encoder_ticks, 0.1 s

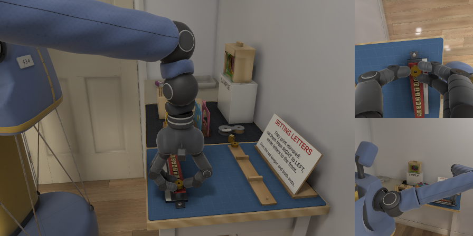R joints 120 53 -127 99 -74 14 -50, 762 -460 39, 0 0 -100, -100 -4 0, 13, tips 0 -18 158, 15 17 160, -15 17 159. Torso joints 536. Base. Camera 792 -1012 481, -6 91 -41, 100 7 0
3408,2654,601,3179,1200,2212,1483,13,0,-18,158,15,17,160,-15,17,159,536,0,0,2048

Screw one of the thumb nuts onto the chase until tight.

3396,2661,624,3178,1184,2206,1763,0,0,-15,156,15,14,158,-15,14,158,534,0,0,2048
